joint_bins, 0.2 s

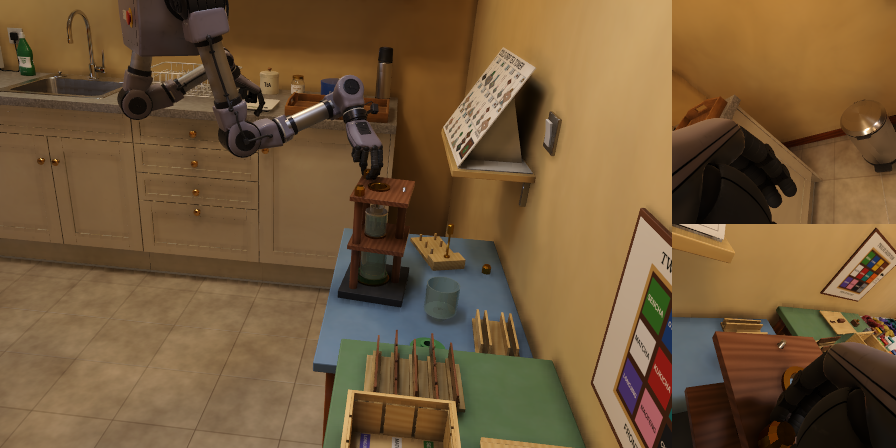R joints 9 2 100 -37 -105 78, 431 -385 304, 0 0 -100, 1 -100 0, 22, tips 15 28 124, 22 66 126, 5 64 124, -12 43 55, -28 40 51. L joints -20 3 139 0 -80 0, 347 285 320, 2 5 -100, -100 2 -2, 31, tips 15 -24 125, 23 -70 125, 5 -69 125, -11 -40 66, -27 -37 59. Torso joints 700. Base. Camera -352 -1622 792, 45 80 -40, 88 -47 5

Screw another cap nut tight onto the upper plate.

109 136 154 150 161 74 63 128 126 128 128 129 128 128 130 128 128 128 128 128 128 128 128 128 128 128 128 128 82 128 128 128 128 128 128 128 128 128 128 128 128 128 128 128 128 128 128 128
